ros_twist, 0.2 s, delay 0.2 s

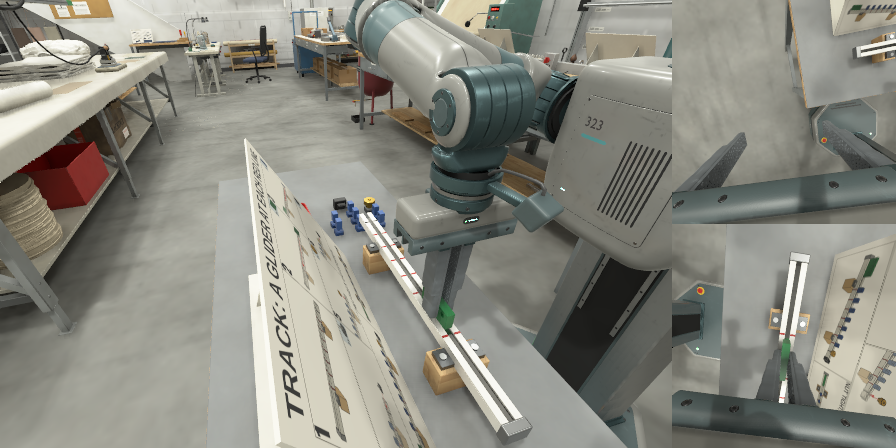R 491 116 81, 0 -1 -100, 100 5 0, 11. L 348 493 239, 0 0 -100, 0 -100 0, 128. Base. Camera 686 381 416, -18 -82 -55, -97 23 -3

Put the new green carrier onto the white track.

right_twist: {linear: {x: -0.010, y: 0.175, z: -0.001}, angular: {x: 0.00, y: 0.00, z: 0.00}}
right_gripper: {position: 0.000}
left_twist: {linear: {x: 0.000, y: 0.000, z: 0.000}, angular: {x: 0.00, y: 0.00, z: 0.00}}
left_gripper: {position: 0.128}
cmd_vel: {linear: {x: 0.000, y: 0.000}, angular: {z: 0.00}}
